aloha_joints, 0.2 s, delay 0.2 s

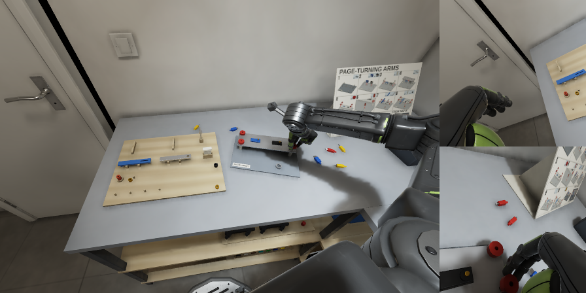R joints 82 75 -98 103 49 -86 111, 437 -498 69, 0 0 -100, 25 -97 0, 18, tips 15 30 124, 24 63 125, 6 64 125, -10 43 56, -22 42 50. L joints -2 120 34 124 105 -70 50, 378 272 376, 0 0 -100, -100 0 0, 96, tips 15 12 123, 21 -106 124, 4 -106 125, -13 -107 122, -28 -104 102. Torso joints 401. Base. Head -23 46. Camera 95 -32 571, 64 -27 -72, -39 -92 0
[-0.026, 2.101, 0.595, 2.167, 1.840, -1.229, 0.870, 1.00, 0.015, 0.012, 0.123, 0.021, -0.106, 0.124, 0.004, -0.106, 0.125, -0.013, -0.107, 0.122, -0.028, -0.104, 0.102, 1.428, 1.312, -1.709, 1.803, 0.847, -1.509, 1.932, 0.19, 0.015, 0.030, 0.124, 0.024, 0.063, 0.125, 0.006, 0.064, 0.125, -0.010, 0.043, 0.056, -0.022, 0.042, 0.050, 0.401, 0.000, 0.000, 0.000, -0.400, 0.798]

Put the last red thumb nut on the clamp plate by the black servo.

[-0.027, 2.101, 0.595, 2.166, 1.840, -1.229, 0.870, 1.00, 0.015, 0.012, 0.123, 0.021, -0.106, 0.124, 0.004, -0.106, 0.125, -0.013, -0.107, 0.122, -0.028, -0.104, 0.102, 1.422, 1.298, -1.716, 1.803, 0.829, -1.523, 1.946, 0.03, 0.016, 0.040, 0.121, 0.023, 0.059, 0.124, 0.006, 0.057, 0.123, -0.010, 0.042, 0.056, -0.021, 0.042, 0.050, 0.401, 0.000, 0.000, 0.000, -0.400, 0.798]
